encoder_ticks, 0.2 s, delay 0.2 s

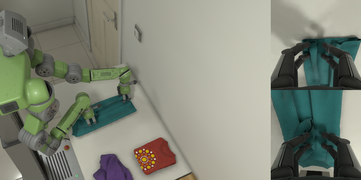R joints -33 -37 42 98 141 117 -95, 327 -39 31, 12 7 -99, 0 -100 -8, 30, tips 19 -23 147, 18 23 146, -18 23 147, -18 -23 147. L joints -17 30 17 43 146 109 -108, 597 39 23, 0 -1 -100, 0 -100 1, 31, tips 18 23 146, 18 -24 146, -18 -23 146, -18 23 146. Torso joints 738. Base. Camera 91 -1032 1658, 29 53 -79, 90 -43 5
1668,1632,2520,3168,3647,3376,963,30,19,-23,147,18,23,146,-18,23,147,-18,-23,147,1857,2392,2242,2534,3706,3287,816,31,18,23,146,18,-24,146,-18,-23,146,-18,23,146,738,0,0,2048

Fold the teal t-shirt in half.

1691,1624,2542,3152,3611,3418,913,31,19,-23,147,18,24,146,-18,23,147,-18,-24,146,1845,2411,2229,2521,3719,3276,833,30,18,23,146,18,-23,146,-18,-23,146,-18,23,146,738,0,0,2048
